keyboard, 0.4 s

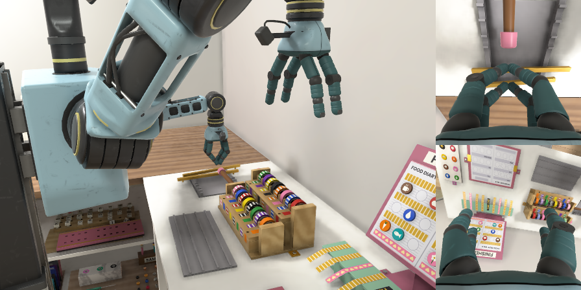R 142 116 604, 0 100 0, -47 0 88, 112, tips 19 -66 131, 19 66 131, -19 66 131, -19 -66 131. L -16 446 1230, 0 100 0, -96 0 -29, 0, tips 19 6 131, 19 -7 131, -19 -6 131, -19 6 131. Base. Camera 532, -1 30 95, 100 3 0

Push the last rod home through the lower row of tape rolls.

L> d7 f12 s23 thumb 0 1 0 index 0 -1 0 middle 0 -1 0
